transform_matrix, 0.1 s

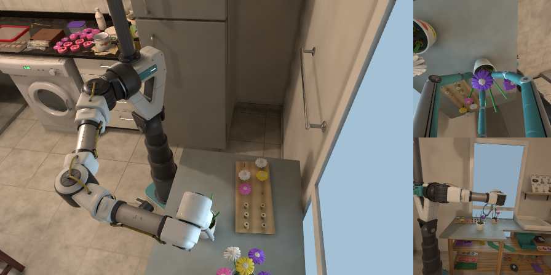R 556 -255 194, -21 25 -94, -93 24 28, 50, tips 0 -32 199, 28 17 199, -26 16 199. Base. Camera 907 -568 1127, -47 50 -73, 76 65 -5
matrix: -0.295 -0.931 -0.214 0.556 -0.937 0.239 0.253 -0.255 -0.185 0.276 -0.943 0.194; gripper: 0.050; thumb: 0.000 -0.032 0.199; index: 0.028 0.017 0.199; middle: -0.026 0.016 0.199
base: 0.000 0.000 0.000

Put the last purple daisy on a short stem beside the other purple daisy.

matrix: -0.295 -0.931 -0.214 0.557 -0.937 0.238 0.253 -0.255 -0.185 0.276 -0.943 0.196; gripper: 0.051; thumb: 0.000 -0.033 0.199; index: 0.029 0.017 0.199; middle: -0.027 0.016 0.199
